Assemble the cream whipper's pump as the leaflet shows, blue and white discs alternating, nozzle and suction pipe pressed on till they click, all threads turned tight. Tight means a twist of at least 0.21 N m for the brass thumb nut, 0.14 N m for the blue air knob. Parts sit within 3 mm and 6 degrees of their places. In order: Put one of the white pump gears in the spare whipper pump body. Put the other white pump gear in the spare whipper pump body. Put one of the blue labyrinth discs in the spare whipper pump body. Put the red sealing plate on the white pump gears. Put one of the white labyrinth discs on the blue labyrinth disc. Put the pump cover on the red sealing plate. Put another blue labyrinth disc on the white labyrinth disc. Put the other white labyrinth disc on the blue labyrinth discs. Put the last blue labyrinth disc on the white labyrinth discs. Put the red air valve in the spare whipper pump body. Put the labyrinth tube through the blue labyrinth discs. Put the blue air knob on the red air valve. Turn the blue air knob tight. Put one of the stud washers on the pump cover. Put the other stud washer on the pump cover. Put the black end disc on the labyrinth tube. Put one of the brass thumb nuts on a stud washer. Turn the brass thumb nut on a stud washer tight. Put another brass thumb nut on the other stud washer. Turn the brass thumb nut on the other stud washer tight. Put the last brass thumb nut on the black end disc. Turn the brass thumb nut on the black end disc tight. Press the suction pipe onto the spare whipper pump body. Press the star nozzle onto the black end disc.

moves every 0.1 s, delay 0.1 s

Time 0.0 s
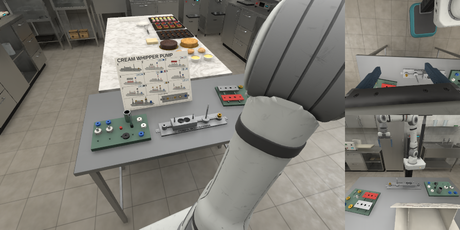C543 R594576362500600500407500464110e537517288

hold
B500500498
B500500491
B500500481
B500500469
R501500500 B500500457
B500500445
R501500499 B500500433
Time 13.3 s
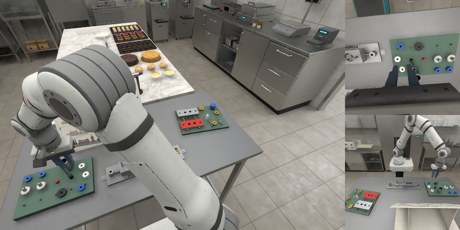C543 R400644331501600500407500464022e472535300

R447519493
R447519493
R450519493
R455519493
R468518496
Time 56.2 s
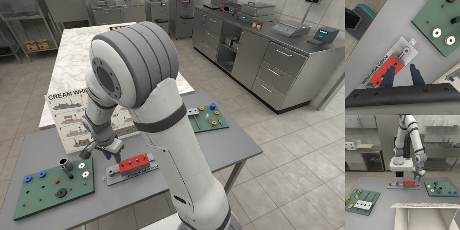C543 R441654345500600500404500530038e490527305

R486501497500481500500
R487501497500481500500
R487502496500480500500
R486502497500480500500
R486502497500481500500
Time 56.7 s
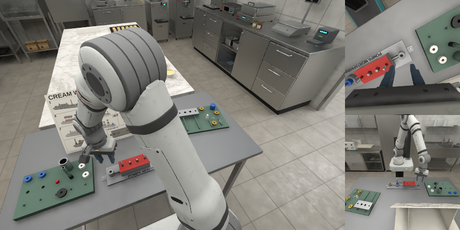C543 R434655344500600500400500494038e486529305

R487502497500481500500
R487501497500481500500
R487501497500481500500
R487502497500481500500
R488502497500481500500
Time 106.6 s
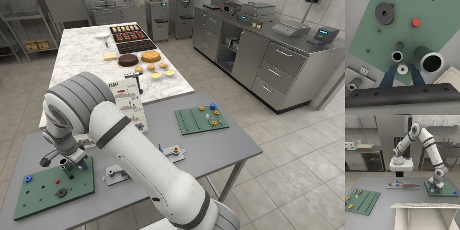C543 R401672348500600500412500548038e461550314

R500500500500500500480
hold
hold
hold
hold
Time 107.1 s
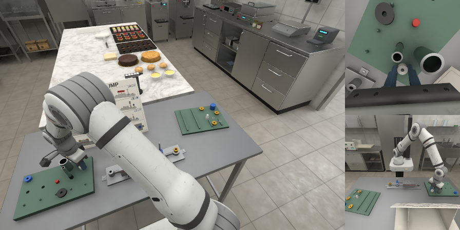C543 R401672348500600500412500548024e461550314

hold
hold
R500499500500500500490
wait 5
R500494500
R503488500
R516481502500498500500
R531478505500494500500
R543478507500489500500
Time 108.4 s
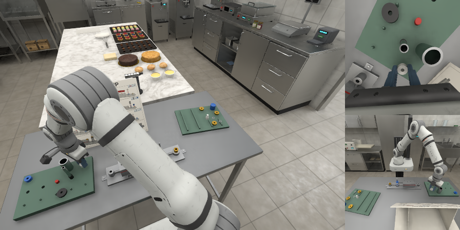C543 R407666349500600500410500544024e467544313

R549480507500484500500
R552482507500483499500
R554483508500484499500
R555483509500484499500
R555483509500484500500
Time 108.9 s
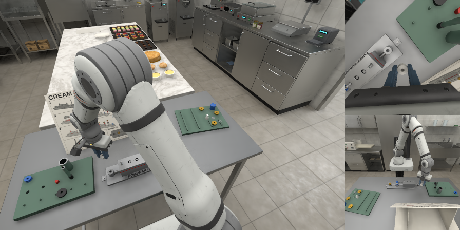C543 R434656353500600500402500517024e485531310

R556483508500485499500
R556483508500485499500
R555483508500485499500
R554483508500484499500
R555483509500484499500
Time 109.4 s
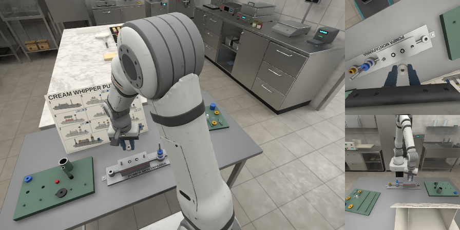C543 R462647357499600500401499489024e503523305

R554483509500483499500
R551486508500483499500
R544489507500485499500
R534495505500491499500
R523501504
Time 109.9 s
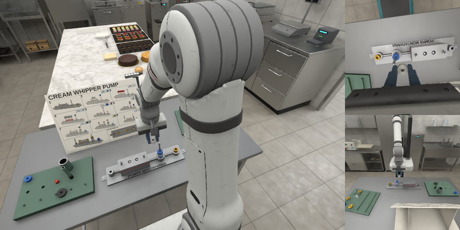C543 R486641361500600500407500464024e515519299

R512506502
R504508501500500500500
hold
hold
hold
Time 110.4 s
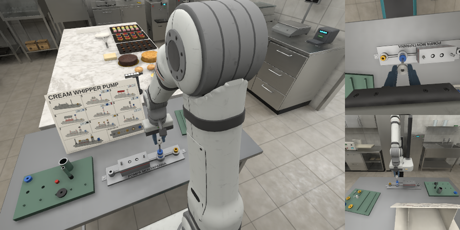C543 R490643362500600500407500464024e516519301

R499500500
R499502500
R500505500
R500506500
R500506500
R500505500
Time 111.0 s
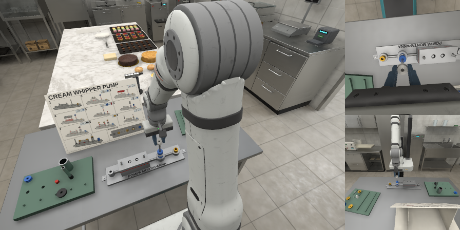C543 R489646362500600500407500464024e515520302

R500505500
R500506500
R500506500
R500505500
R500505500
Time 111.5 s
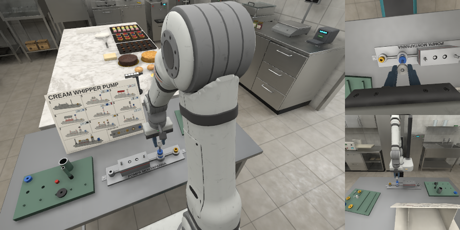C543 R489649362500600500407500464024e514520304

R500506500
R500506500
R500505500
R500505500
R500506500
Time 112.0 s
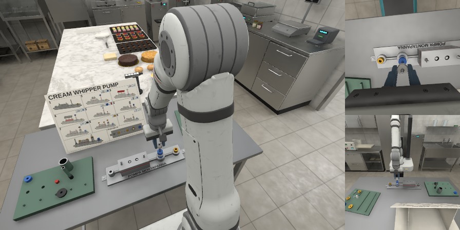C543 R489652362500600500407500464024e513521307

R500506500
R500505499
R501505499
R500506500
R500506500
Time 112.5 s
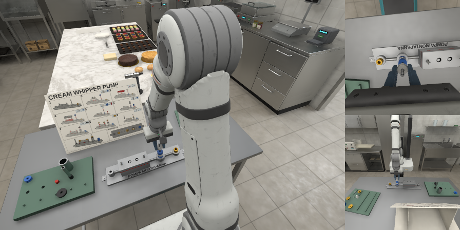C543 R490655362500600500407500464024e512522309

R500506500
R500505500
R500505500
R500505500
R500506500
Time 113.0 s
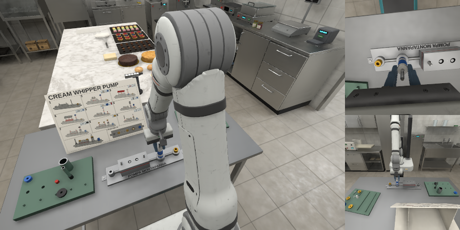C543 R490658362500600500407500464024e511523311

R500506500
R500506500
R500505500
hold
hold
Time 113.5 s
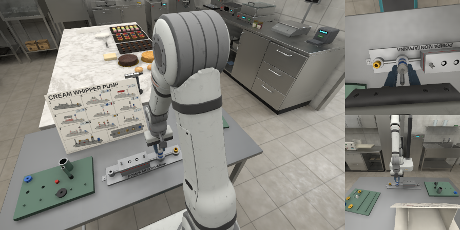C543 R489660362500600500407500464024e510524313

hold
R500500500500500500511
hold
hold
hold
hold
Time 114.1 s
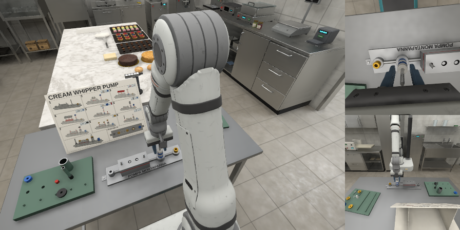C543 R489660362500600500407500464035e510524314

hold
R500492499
R500483499
R500468499
R498457499500500500503
R488454497
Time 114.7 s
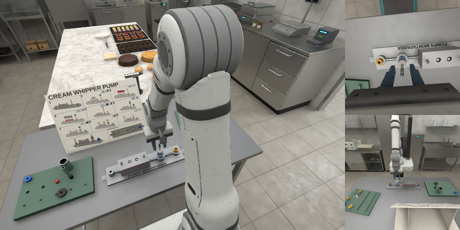C543 R489649361500600500407500464035e514520304

R474460495
R459478492
R450495490
R446505489
R445508489
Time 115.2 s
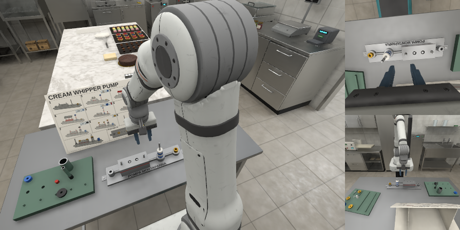C543 R469639357501600500407500464038e510520299

R445508489
R444508489
R444508489
R445509489
R445509489
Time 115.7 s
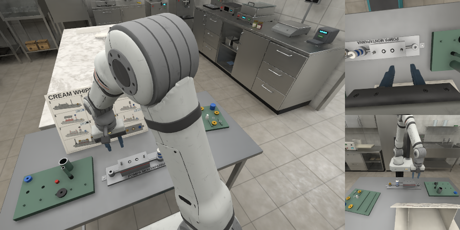C543 R440643351501600500407501464038e494525304

R445508489
R445508489
R445508489
R445508490
R445507489
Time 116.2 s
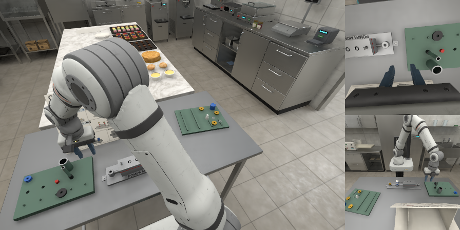C543 R411647346501600500407501464038e477534306

R445507489
R445507489
R446508489
R446507489
R446507489
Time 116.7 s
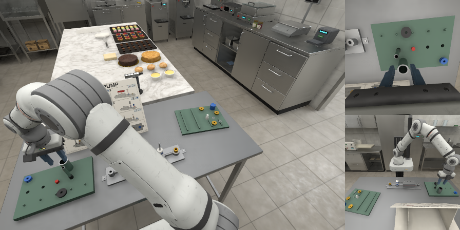C543 R383651340501600500407501464038e458549306

R445507489
R445508489
R447510489
R452517490
R461524492
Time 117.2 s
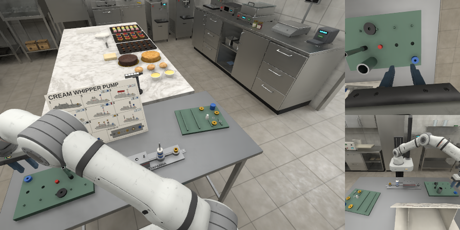C543 R356656334501600500407501464038e441573305

R476526496
R490521499
R498511500
hold
hold
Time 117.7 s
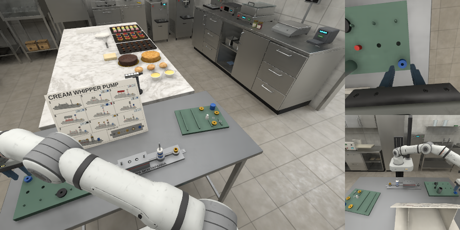C543 R349665333500600500407500464038e436585305

hold
hold
R500508500
R500517500
R501520500
R500515500
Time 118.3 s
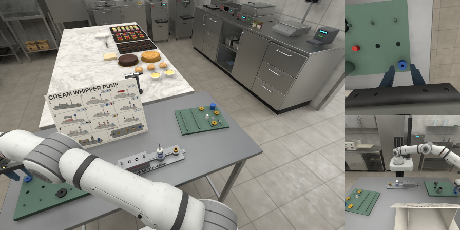C543 R349669333500600500407500464038e435587305

R500508500
hold
hold
R501499499500500500480
hold
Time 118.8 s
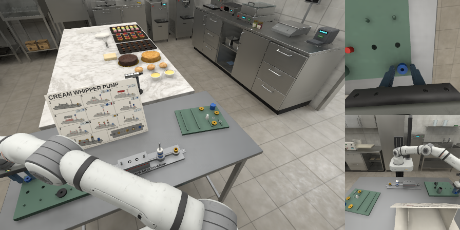C543 R349673333500600500407500464038e435588305

R500499500
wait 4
R500500500500500500492
hold
hold
hold
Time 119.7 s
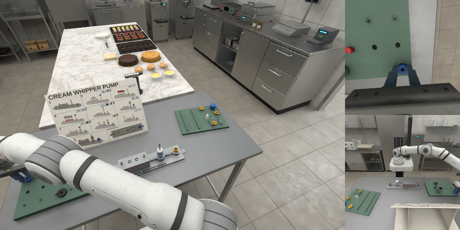C543 R349672333500600500407500464024e435588306

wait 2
R500494500
R501486500
R507473502
R516464505
R530464511
R542471516
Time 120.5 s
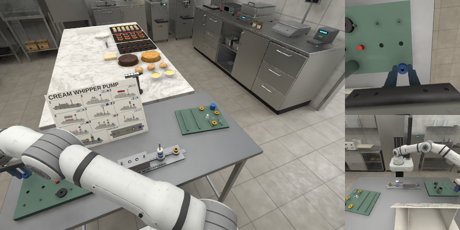C543 R354661334500600500407500464024e441574306

R549481519
R551487519
R552491519
R553492519
R553493519
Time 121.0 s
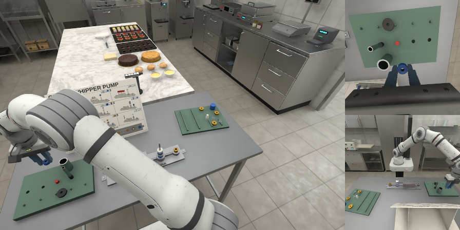C543 R379652344500600500407500464024e458551309

R552493518
R553493517
R553493515
R554493514
R554493513
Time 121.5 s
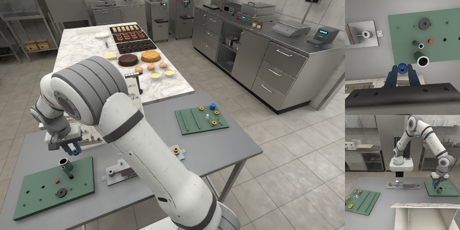C543 R407649353500600500407500464024e474537311

R554493512
R555493510
R555493508
R555493507
R555493506
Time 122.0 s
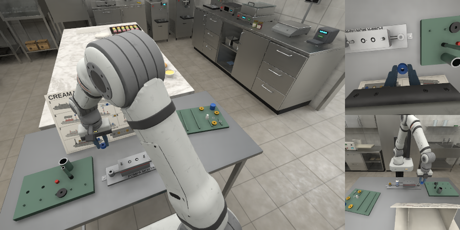C543 R435645358500600500407499464024e491528309

R555493505
R555493503
R556493503
R556493503
R555494503
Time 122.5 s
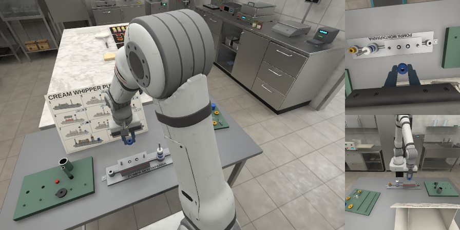C543 R464642361499600500407499464024e507521303

R553495502
R549497502
R537501502
R523505502
R510508501
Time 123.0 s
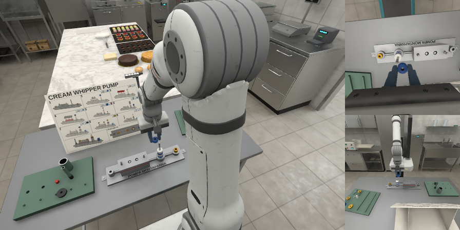C543 R488641362499600500407499464024e516519299

R503508501
R500505500
hold
hold
R500500500
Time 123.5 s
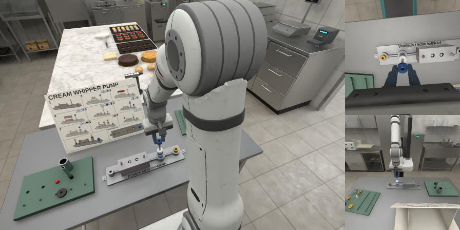C543 R489643362500600500407500464024e516519301

hold
R500502501
R500504501
R500505501
R500506501
R500508501
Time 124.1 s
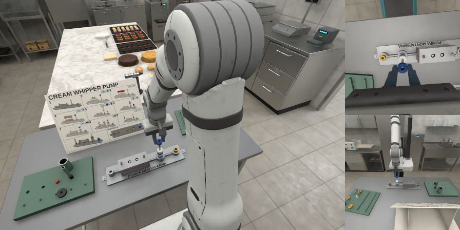C543 R489644362500600500407500464024e515520302

R500498501
hold
hold
hold
hold
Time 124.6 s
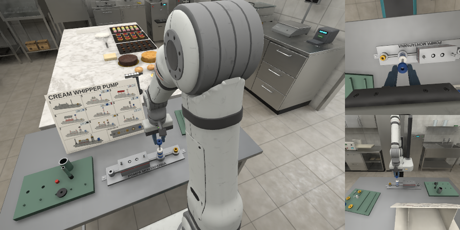C543 R489644362500600500407500464024e515519302

hold
R499500501
R499503501
R499505501
R500506501
R500506501
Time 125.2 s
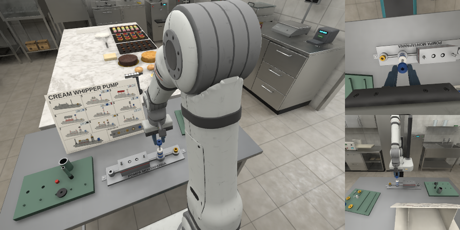C543 R489646362500600499407500464024e515520303

R500507501
R499506501
R499506501
R499506501
R500507502
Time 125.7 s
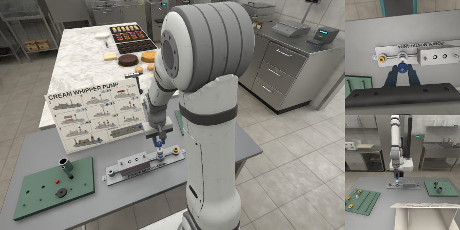C543 R489649362500600500407500464024e514521305

R500506502
R499506501
R499506501
R500506501
R500506502
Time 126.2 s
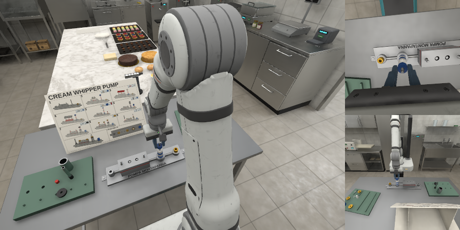C543 R489652362500600499407500464024e513522307

R500506501
R499507501
R499507501
R499506502
R500506502
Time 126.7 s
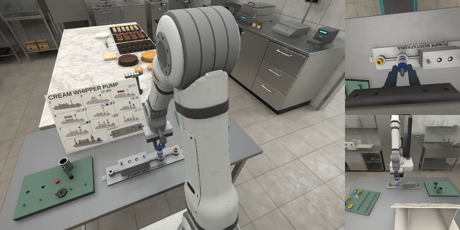C543 R489655362500600499407500464024e512523310

R500506502
R499507502
R499506502
hold
R500500501
